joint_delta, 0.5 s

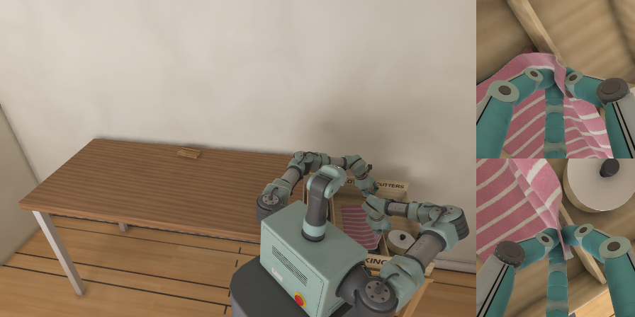R joints 103 4 -118 99 -136 77 10, 557 37 843, 51 1 -86, -24 -96 -15, 0, tips 0 -3 148, 10 8 148, -5 6 148. L joints 88 31 -99 62 -104 58 -29, 731 204 844, 45 -24 -86, 58 -65 49, 0, tips 0 9 148, 6 -5 148, -4 -4 147. Torso joints 285. Base. Camera -508 -388 1880, 47 68 -55, 81 -58 -2

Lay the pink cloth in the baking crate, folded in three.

R498429468497463552551516t500519488i478486486m521485484 L469560521563504450514515t500481489i479514484m520513484 B500500500
